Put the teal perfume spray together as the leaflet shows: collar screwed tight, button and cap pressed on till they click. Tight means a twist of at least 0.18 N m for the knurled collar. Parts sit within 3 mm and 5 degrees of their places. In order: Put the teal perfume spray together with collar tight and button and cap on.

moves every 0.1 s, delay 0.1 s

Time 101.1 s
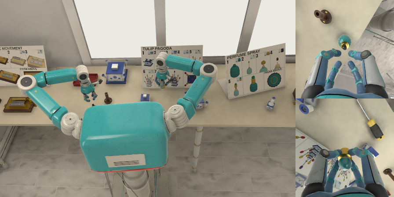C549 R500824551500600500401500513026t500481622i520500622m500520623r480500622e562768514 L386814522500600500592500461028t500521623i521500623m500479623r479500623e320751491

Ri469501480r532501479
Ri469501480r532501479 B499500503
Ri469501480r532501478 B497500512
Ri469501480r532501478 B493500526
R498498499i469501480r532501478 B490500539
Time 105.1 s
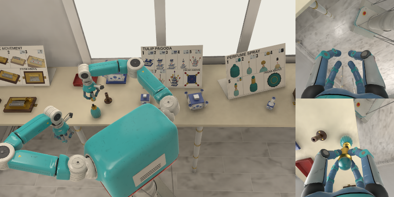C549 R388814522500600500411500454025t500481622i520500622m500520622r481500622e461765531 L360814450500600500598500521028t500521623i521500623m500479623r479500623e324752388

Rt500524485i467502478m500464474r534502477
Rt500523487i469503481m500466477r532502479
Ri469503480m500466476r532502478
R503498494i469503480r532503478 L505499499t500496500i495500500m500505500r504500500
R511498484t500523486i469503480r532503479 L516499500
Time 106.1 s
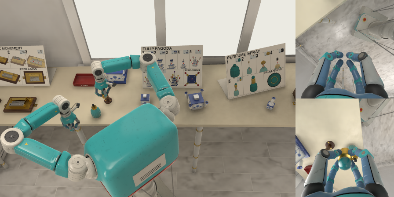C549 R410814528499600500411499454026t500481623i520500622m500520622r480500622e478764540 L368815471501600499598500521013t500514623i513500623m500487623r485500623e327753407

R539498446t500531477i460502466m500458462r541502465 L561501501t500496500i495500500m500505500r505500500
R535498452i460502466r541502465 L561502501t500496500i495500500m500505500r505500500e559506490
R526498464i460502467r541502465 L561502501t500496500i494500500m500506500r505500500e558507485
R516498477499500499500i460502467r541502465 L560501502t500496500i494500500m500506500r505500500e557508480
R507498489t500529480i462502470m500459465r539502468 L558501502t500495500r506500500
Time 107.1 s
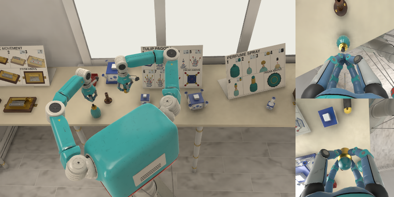C549 R441813536500600500411500454026t500481623i520500622m500520622r480500622e512763545 L387818522500600499598500521000t500507624i507500625m500493625r493500624e363761453

Ri469503480r532503479 L499498500
Rt500524486i469503480r532503479
Ri469503480r532503479 L499502500t500495497i491500495m500509495
Ri469503480r532503479 L498511501
Ri469503480r532503479 L497518502
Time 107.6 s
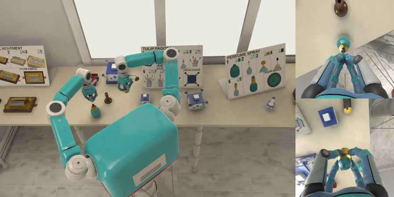C549 R441813536500600500411500454026t500481623i520500622m500520622r480500622e512763545 L386819522500600500598500521000t500507624i507500625m500493625r493500624e363762453

Ri469503480r532503479 L498518502
Ri469503480r532503479 L499514501m500508495
Ri469503480r532503479 L499510499i492500495r507500496
Ri469503480m501466476r532503479 L499507499
Ri469503480m501466476r532503479 L499506499501500500500t500496497
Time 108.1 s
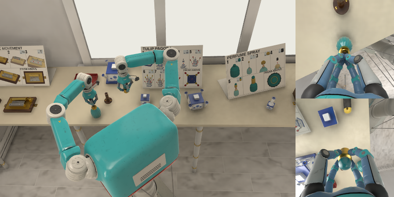C549 R441813536500600500411500454026t500481623i520500622m500520622r480500622e512763545 L385827521500600500598500521000t500507624i507500625m500493624r493500624e362766453

Ri469503480m501466476r532503479 L499505499
Ri469503480m501466476r532503479 L499505500
Ri469503480r532503479 L500505500
R500499500i469503480r532503479 Lm500507496
Ri469503480r532503479 Li493500496
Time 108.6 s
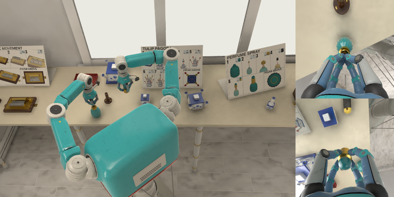C549 R441813536500600500411500454026t500481623i520500622m500520622r480500622e512763545 L385827521499600501598500521000t500507623i507500624m500493624r493500624e362766453

Ri469503480r532503479
Ri469503480r532503479
Ri469503480r532503479 L499502500
Ri469503480r532503479 L499497500
Ri469503480r532503479 L499488500t500498498i496500497m500504497r504500497
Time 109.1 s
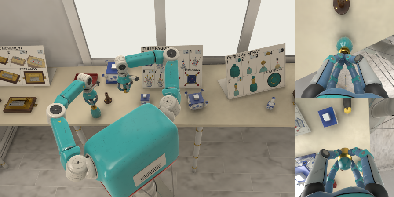C549 R441813536500600500411500454026t500481623i520500622m500520622r480500622e512763545 L385828521499600500598500521000t500507623i507500624m500493624r493500624e362767453

Ri469503480r532503479 L499478499t500509500i507500500m500492500r493500500
R495498504i469503480r532503479 L495474502t500521500i522500500m500478500r479500500
R488499514i469503480r532503479 L485478510t500523500i526500500m500474500r475500500
R478500528i469503480r532503479 L472483520t500517500
R468500542i469503480r532503479 L460487529i511500500m500489500
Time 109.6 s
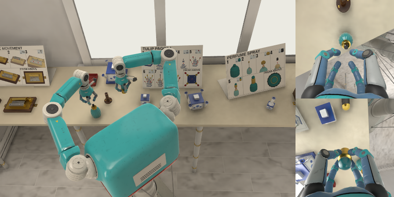C549 R435813535500600500411500454026t500481623i520500622m500520622r480500622e508763546 L381818519499600500598501521041t500528623i527500624m500473624r474500624e359761451

R461500550i469503480m501466477r532503479 L453489533i504500500m500496500r496500500
R459501552t500525484i467503477m501465474r534503476e463501552 L450489534499500500500
R459501552501500501500t500528481i464502473m501462469r537502472e457500550 L450489534t500499500i500500499m500500499
R460500551t500530479i461502469m501459465r540502468 L451489534t500499500m500501500
R464500545t500531477i460502466m501458462r541502465 L452490534i499500500m500501500
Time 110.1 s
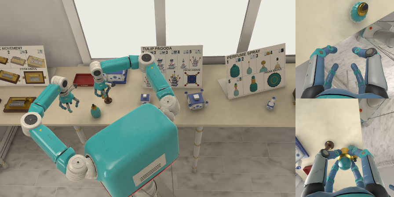C549 R402814526500600499411500454026t500481623i520500622m500520622r481500622e476764540 L354812502500600500598500521052t500533623i533500623m500467623r467500623e340758433

R472500535i460502466r541502465 L453490533m500501500r501500500
R483500522i460502466r541502465 L459491528e468495503
R493499510t500530479i461502469m501459465r539502468 L469492521i499500500
Rt500524485i467503478m501465474r533503477 L481494513
Rt500523486i469503480m501466476r532503479 L491497505
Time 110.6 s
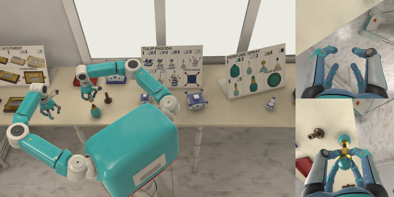C549 R386815522500600500411500454025t500481622i519500622m500520622r480500622e458765528 L332808488500600500598500521051t500532623i532500623m500468623r468500623e330756416

Ri469503480m501466476r532503479 L498498501
Ri469503480m501466476r532503479
Ri469503480m501466476r532503479
R499503499i469503480m501466476r532503479
R499512499i469503480m501466476r532503479
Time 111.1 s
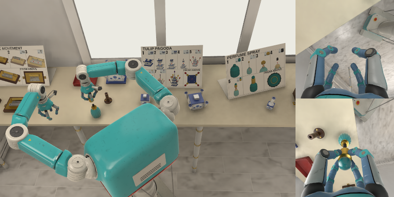C549 R386815522500600500411499454026t500481623i520500622m500520622r480500622e458766529 L331808488500600500598500521051t500532623i532500623m500468623r468500623e329756415

R500520499i469503480m501466476r532503479
R500524499i469503480m501466476r532503479
R499523499i469503480m501466476r532503479
R499518499i469503480m501466476r532503479
R500513499i469503480m501466476r532503479
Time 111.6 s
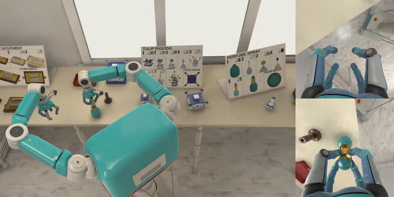C549 R386827522500600500411500454026t500481623i520500622m500520622r480500622e458772530 L331808488500600500598500521051t500532623i532500623m500468623r468500623e329756415

R500509499i469503480m501466476r532503479
R499506500i469503480m501466476r532503479
R499505500i469503480m501466476r532503479
R500505499i469503480m501466476r532503479
R500506499t500525485i467503478m501465474r533503477
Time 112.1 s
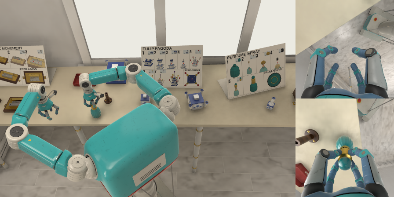C549 R386831522499600500411499454026t500481622i520500622m500520622r480500622e458775530 L331808488500600500598500521051t500532623i532500623m500468623r468500623e329756415

R500508499t500527482i464503473m501462469r537503472
Rt500530480i461502469m501459465r539502468
Rt500531478i460502467m501458463r540502466
Ri460502467m501458463r540502466
Ri460502467m501458463r540502467
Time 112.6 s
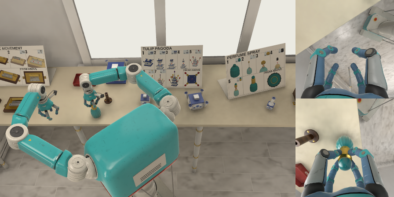C549 R386832522499600500411499454025t500481622i520500622m500520622r481500622e458775530 L331808488500600500598500521051t500532623i532500623m500468623r468500623e329756415

Ri460502467m501458463r540502467
Ri460502466m501458463r540502466
R500505500i460502466m501458463r540502466
R500502500i460502467m501458463r540502467
R500500500t500519490i474502485m501472483r526502485e499498501
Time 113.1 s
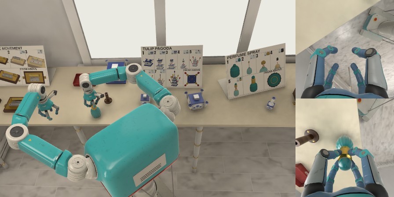C549 R386832522499600500411499454025t500481622i520500622m500520622r481500622e458775530 L331808488500600500598500521051t500532623i532500623m500468623r468500623e329756415

Rt500502499i497500499m500497499r503500499e499497501
Rt500499500i501500500m500501500r499500500
Rt500498500i502500500m500502500r498500500
Rt500497500i502500500m500502500r497500500
Rt500493500i506500500m500506500r493500500
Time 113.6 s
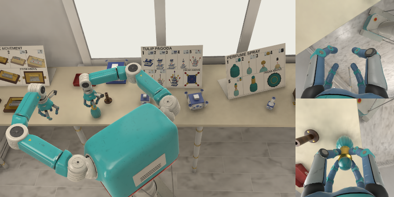C549 R386832522500600500411500454031t500478623i523500623m500523623r478500622e458774530 L331808488500600500598500521051t500532623i532500623m500468623r468500623e329756415

Rt500492500i508500500m500508500r493500500
Rm500506500
Ri503500500r497500500
hold
R500492499t500492500i507500500m500508500r491500500
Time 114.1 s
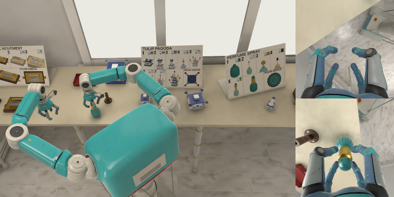C549 R386832522500600500411500454047t500470623i530500623m500530623r471500622e458774530 L331808488500600500598500521051t500532623i532500623m500468623r468500623e329756415

R500479499t500488500i511500500m500512500r487500500
R499465497
R499453495499500500500t500495500r494500500
R499451486
R499459470e517477486
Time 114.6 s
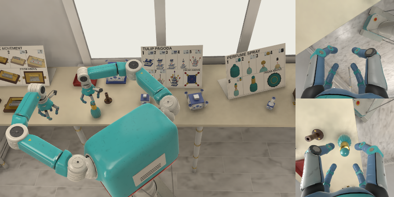C549 R387816521500600499411500454069t500459623i540500623m500541623r459500623e458768529 L331808488500600500598500521051t500532623i532500623m500468623r468500623e329756415

R499471460e524482481
R499482463e521487482
R499490473
R499495487499500500500
hold
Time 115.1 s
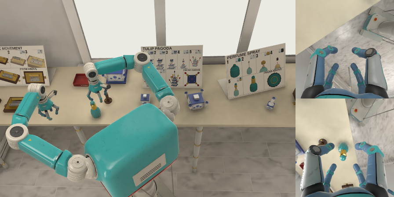C549 R402805515500600500411500454070t500458623i541500623m500542623r459500623e470759535 L331808488500600500598500521051t500532623i532500623m500468623r468500623e329756415

hold
hold
hold
hold
hold
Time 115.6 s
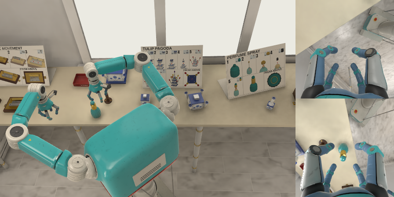C549 R402805514501600499411500454070t500458623i541500623m500542623r459500623e470759535 L331808488500600500598500521051t500532623i532500623m500468623r468500623e329756415

hold
hold
hold
hold
hold
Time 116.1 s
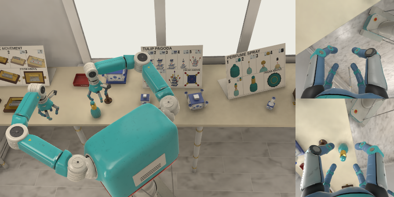C549 R402805514501600499411500454070t500458623i541500623m500542623r459500623e470759535 L331808488500600500598500521051t500532623i532500623m500468623r468500623e329756415

hold
hold
hold
hold
hold
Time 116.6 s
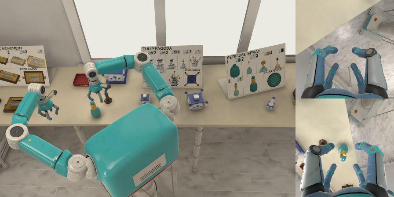C549 R402805514501600499411500454070t500458623i541500623m500542623r459500623e470759535 L331808488500600500598500521051t500532623i532500623m500468623r468500623e329756415

done
